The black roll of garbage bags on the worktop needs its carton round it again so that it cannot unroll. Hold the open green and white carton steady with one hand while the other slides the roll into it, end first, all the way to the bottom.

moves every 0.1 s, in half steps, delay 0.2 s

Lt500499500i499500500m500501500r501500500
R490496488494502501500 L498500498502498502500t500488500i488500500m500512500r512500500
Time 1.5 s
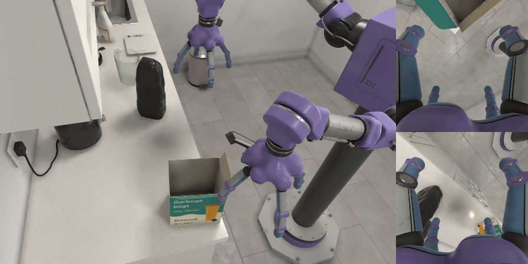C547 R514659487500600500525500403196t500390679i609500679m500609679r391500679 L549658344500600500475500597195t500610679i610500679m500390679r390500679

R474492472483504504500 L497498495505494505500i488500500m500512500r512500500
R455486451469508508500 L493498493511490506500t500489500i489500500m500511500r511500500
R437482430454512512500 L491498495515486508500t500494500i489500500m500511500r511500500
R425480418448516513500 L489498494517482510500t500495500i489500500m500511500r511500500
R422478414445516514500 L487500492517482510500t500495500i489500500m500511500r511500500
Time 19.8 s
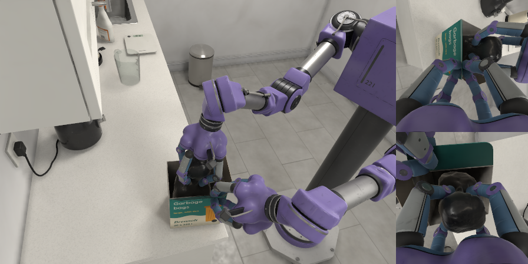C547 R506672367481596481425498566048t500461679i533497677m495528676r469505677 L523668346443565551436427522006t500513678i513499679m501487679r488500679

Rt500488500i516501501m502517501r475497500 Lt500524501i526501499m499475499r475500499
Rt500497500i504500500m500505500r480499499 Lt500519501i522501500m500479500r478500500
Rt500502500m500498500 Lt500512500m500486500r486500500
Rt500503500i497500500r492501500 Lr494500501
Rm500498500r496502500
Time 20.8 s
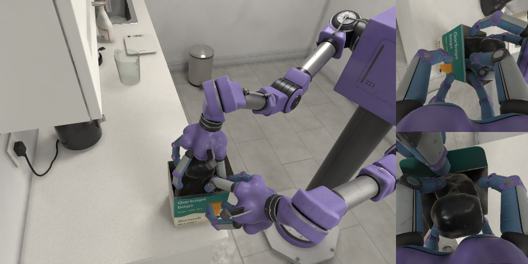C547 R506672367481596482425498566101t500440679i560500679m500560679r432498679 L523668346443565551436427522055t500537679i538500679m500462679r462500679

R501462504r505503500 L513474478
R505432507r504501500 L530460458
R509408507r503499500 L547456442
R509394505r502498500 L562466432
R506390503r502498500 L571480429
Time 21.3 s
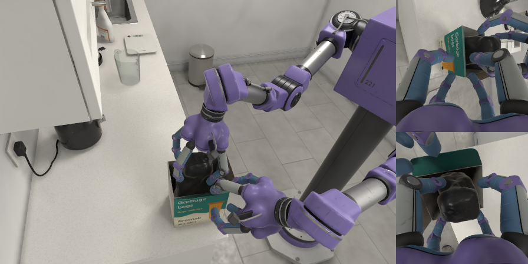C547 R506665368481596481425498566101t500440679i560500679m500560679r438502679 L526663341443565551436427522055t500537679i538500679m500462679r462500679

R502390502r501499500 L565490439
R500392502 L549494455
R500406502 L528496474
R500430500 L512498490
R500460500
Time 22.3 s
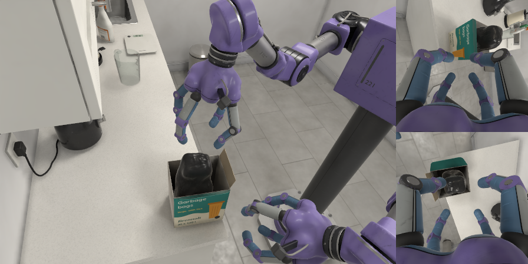C547 R507626369481596482425498566101t500440679i560500679m500560679r440500679 L543657324443565551436427522055t500537679i538500679m500462679r462500679

hold
hold
hold
hold
hold
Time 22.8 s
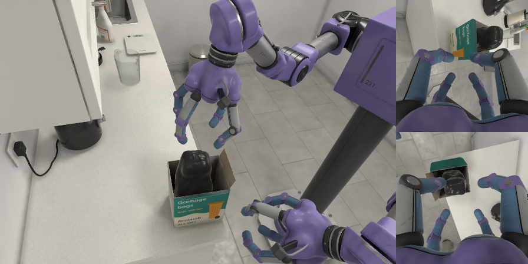C547 R507626369481596481425498566101t500440679i560500679m500560679r440500679 L543657324443565551436427522055t500537679i538500679m500462679r462500679

hold
hold
hold
hold
hold
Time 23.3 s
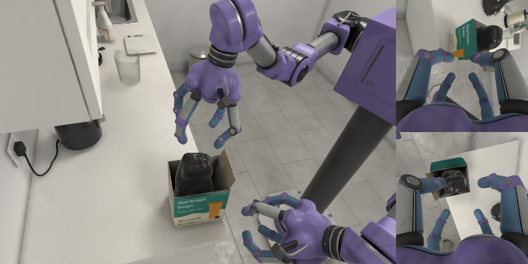C547 R507626369481596481425498566101t500440679i560500679m500560679r440500679 L543657324443565551436427522055t500537679i538500679m500462679r462500679

hold
hold
hold
hold
hold
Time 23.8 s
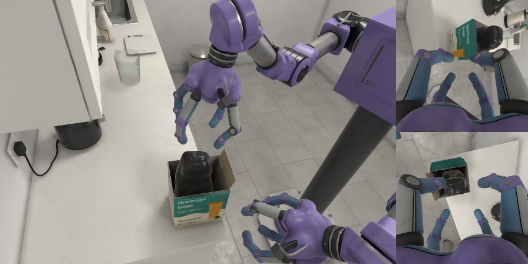C547 R507626369481596481425498566101t500440679i560500679m500560679r440500679 L543657324443565551436427522055t500537679i538500679m500462679r462500679

hold
hold
hold
hold
hold
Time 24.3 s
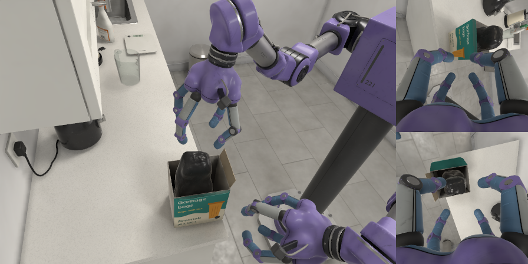C547 R507626369481596481425498566101t500440679i560500679m500560679r440500679 L543657324443565551436427522055t500537679i538500679m500462679r462500679

done
